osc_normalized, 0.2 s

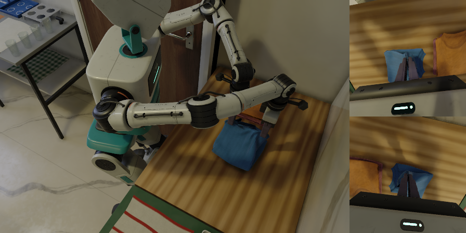R 590 -73 122, 0 0 -100, -31 -95 0, 4. L 461 -26 116, 0 0 -100, 33 94 0, 7. Base. Camera 364 -786 1013, -12 63 -77, 98 18 -1

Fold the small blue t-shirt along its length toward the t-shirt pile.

[-0.027, -0.069, 0.114, -0.001, -0.001, -0.007, 1.00, -0.026, -0.075, 0.107, 0.000, 0.000, 0.000, 0.88, 0.000, 0.000, 0.000]
